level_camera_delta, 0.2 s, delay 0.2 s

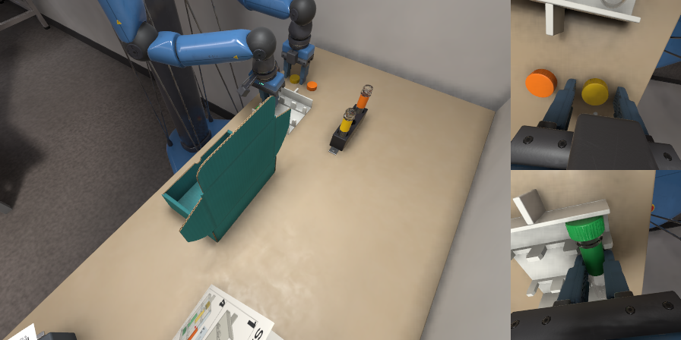R 31 587 646, 12 98 16, -81 0 59, 24. L 124 600 782, 0 100 0, -81 0 59, 54. Base. Camera 617, -2 84 54, 100 3 0

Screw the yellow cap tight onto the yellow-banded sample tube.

R500509500500500500486 L500501500 B500500500
